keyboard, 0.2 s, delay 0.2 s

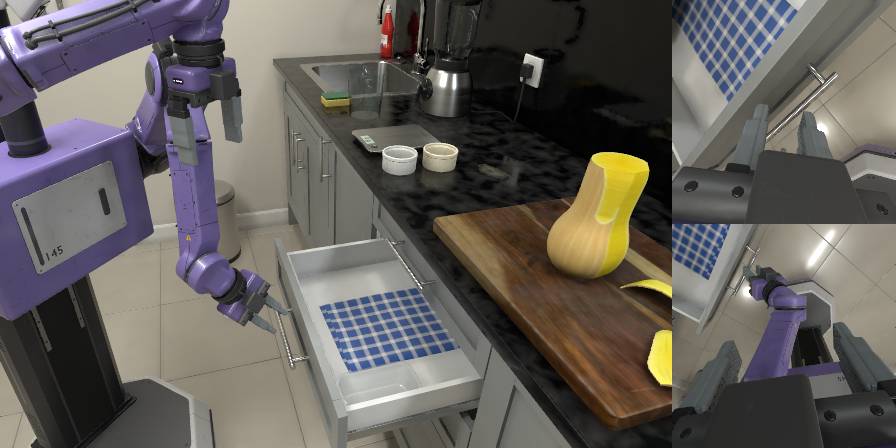R -186 290 708, 0 100 0, -47 0 -88, 94. L -119 703 777, 56 79 24, -50 55 -67, 32. Camera 1454, 1 52 86, 100 -1 0

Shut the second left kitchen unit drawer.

L> d14 f25 w9 i6 e7 l1
